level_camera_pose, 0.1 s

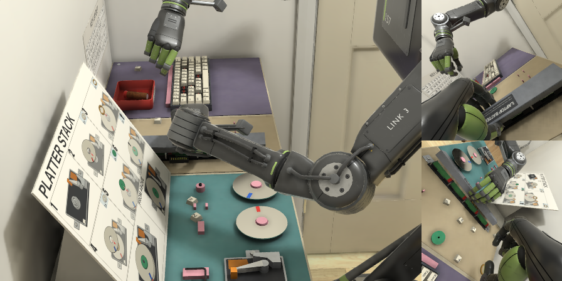R -129 590 1296, -35 94 -1, 1 0 -100, 16, tips 17 25 106, 17 69 108, 7 43 74, -10 40 66, -22 39 59. L -42 674 1117, -1 91 42, 1 42 -91, 27, tips 15 -26 124, 21 -68 125, 4 -68 125, -12 -69 121, -27 -64 109. Base. Camera 1523, -1 52 86, 100 3 0
R468647574465594499501500400016t500500500i500500500m500500500r500500500l500500500 L490668529499591542501542409027t500500500i500500500m500500500r500500500l500500500 B500500500

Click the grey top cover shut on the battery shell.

Rl501500500 L490670530499590543501543410012t501479494i499510498m500507498r500502500
